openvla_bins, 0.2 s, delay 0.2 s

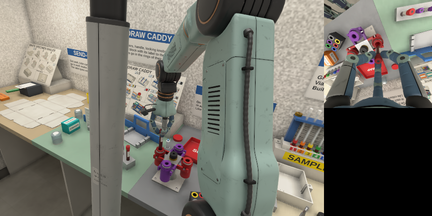R 0 96 729, -8 89 45, -12 -46 88, 13, tips 0 -14 146, 13 7 146, -12 7 146. Base. Camera 1474, 8 -89 -44

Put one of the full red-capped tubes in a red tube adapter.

127 144 136 128 128 128 1 128 128 128 128 128 128 128 128 128 128 128 128
